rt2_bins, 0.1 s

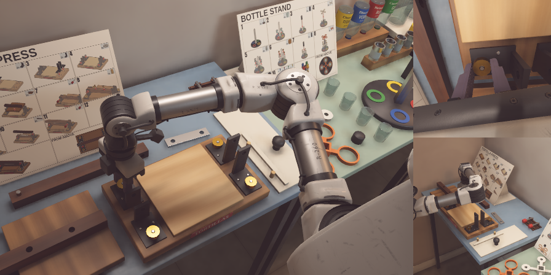R 680 205 858, 0 0 -100, -98 -20 0, 28. Base. Camera 145 398 1666, 53 -41 -74, -50 -86 12

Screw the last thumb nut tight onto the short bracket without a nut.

0 128 128 128 128 128 128 140 128 128 128
